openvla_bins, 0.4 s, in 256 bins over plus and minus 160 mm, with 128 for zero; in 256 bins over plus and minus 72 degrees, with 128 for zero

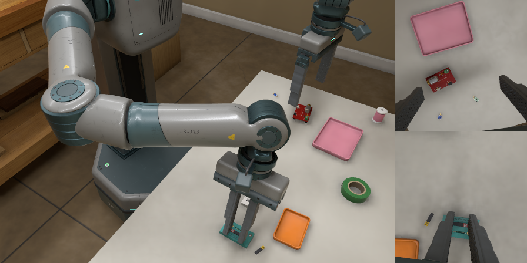R 78 208 692, -14 84 52, -84 -38 39, 24. L 288 -112 869, 0 71 70, -68 51 -52, 128. Camera 665, 0 -72 -70

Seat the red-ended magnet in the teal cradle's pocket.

128 131 131 127 125 130 28 128 128 128 128 128 128 255
